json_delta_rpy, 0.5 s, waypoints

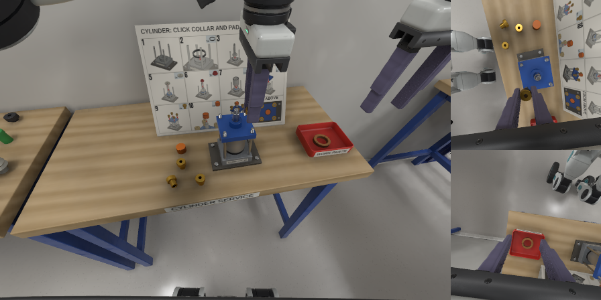R 463 -323 198, 0 0 -100, -19 98 0, 62. L 458 -52 178, -1 1 -100, 99 13 -1, 23. Base. Head 0 50. Camera 147 0 426, 64 1 -77, 1 -100 0

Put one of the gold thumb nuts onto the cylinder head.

{"right": {"position": {"x": 0.0, "y": 0.3, "z": 0.2}}, "left": {"position": {"x": 0.9, "y": -7.7, "z": -37.5}, "rotation": {"roll": -0.3, "pitch": -0.3, "yaw": 1.9}, "grip": 0.00}, "base": {"forward": -0.1, "left": 0.0, "turn_left": 0.0}}
